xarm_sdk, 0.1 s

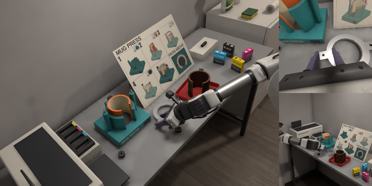R 698 187 25, 57 46 -68, 64 -77 1, 42. Base. Camera 43 439 816, 72 -20 -66, -36 -93 -12
arm.set_servo_cartesian([697.8, 187.3, 25.3, 179.0, -46.8, 40.4])
arm.set_gripper_position(326)
base.move(0.0, 0.0, 0.0)

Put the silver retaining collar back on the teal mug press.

arm.set_servo_cartesian([698.0, 186.7, 72.2, 179.0, -46.7, 38.3])
arm.set_gripper_position(252)
base.move(-0.1, 0.0, 0.0)
